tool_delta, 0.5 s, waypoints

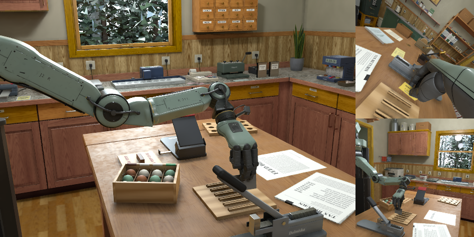R 191 451 963, 5 99 -13, 31 -14 -94, 0, tips 20 48 149, 31 66 150, 8 64 150, -13 50 72. Base. Camera 574, -1 27 96, 100 2 0

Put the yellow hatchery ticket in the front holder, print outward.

R496393462510499508500t501508498i499496499m500495498r500501496 B500500500
